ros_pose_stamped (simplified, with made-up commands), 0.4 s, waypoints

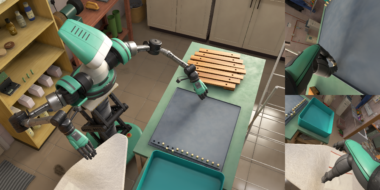R 346 -398 272, 0 0 -100, 100 0 0, 96, tips 15 -12 123, 21 106 124, 4 106 125, -12 107 122, -28 104 102. L 590 402 33, 23 26 -94, -80 60 -4, 1, tips 15 -35 124, 16 -57 126, 7 -44 71, -10 -40 63, -22 -39 57. Base. Camera 1015 -687 1449, -42 48 -77, 79 60 -6
right_pose: {position: {x: 0.3456, y: -0.3979, z: 0.2717}, orientation: {x: -0.707, y: -0.707, z: 0.000, w: 0.000}}
right_gripper: {position: 0.0960}
right_thumb: {thumb_x: 0.0150, thumb_y: -0.0122, thumb_z: 0.1230}
right_index: {index_x: 0.0211, index_y: 0.1057, index_z: 0.1242}
right_middle: {middle_x: 0.0040, middle_y: 0.1063, middle_z: 0.1253}
right_ring: {ring_x: -0.0125, ring_y: 0.1067, ring_z: 0.1216}
right_little: {little_x: -0.0281, little_y: 0.1044, little_z: 0.1022}
left_pose: {position: {x: 0.5901, y: 0.4019, z: 0.0326}, orientation: {x: -0.445, y: 0.878, z: 0.063, w: 0.166}}
left_gripper: {position: 0.0010}
left_thumb: {thumb_x: 0.0147, thumb_y: -0.0347, thumb_z: 0.1242}
left_index: {index_x: 0.0158, index_y: -0.0575, index_z: 0.1260}
left_middle: {middle_x: 0.0066, middle_y: -0.0441, middle_z: 0.0707}
left_ring: {ring_x: -0.0096, ring_y: -0.0402, ring_z: 0.0632}
left_little: {little_x: -0.0216, little_y: -0.0392, little_z: 0.0570}
base: {forward: 0.0000, left: 0.0000, turn_left: 0.000}

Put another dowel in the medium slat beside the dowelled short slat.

right_pose: {position: {x: 0.3458, y: -0.3979, z: 0.2716}, orientation: {x: -0.707, y: -0.707, z: 0.000, w: 0.001}}
right_thumb: {thumb_x: 0.0149, thumb_y: -0.0120, thumb_z: 0.1231}
right_index: {index_x: 0.0211, index_y: 0.1056, index_z: 0.1243}
right_middle: {middle_x: 0.0039, middle_y: 0.1063, middle_z: 0.1253}
right_ring: {ring_x: -0.0126, ring_y: 0.1067, ring_z: 0.1216}
right_little: {little_x: -0.0282, little_y: 0.1043, little_z: 0.1022}
left_pose: {position: {x: 0.5885, y: 0.3948, z: 0.0346}, orientation: {x: -0.469, y: 0.883, z: -0.006, w: 0.028}}
left_gripper: {position: 0.0004}
left_thumb: {thumb_x: 0.0149, thumb_y: -0.0381, thumb_z: 0.1234}
left_index: {index_x: 0.0157, index_y: -0.0539, index_z: 0.1250}
left_middle: {middle_x: 0.0066, middle_y: -0.0441, middle_z: 0.0705}
left_ring: {ring_x: -0.0096, ring_y: -0.0403, ring_z: 0.0631}
left_little: {little_x: -0.0212, little_y: -0.0392, little_z: 0.0573}
base: {forward: 0.0002, left: 0.0000, turn_left: 0.000}
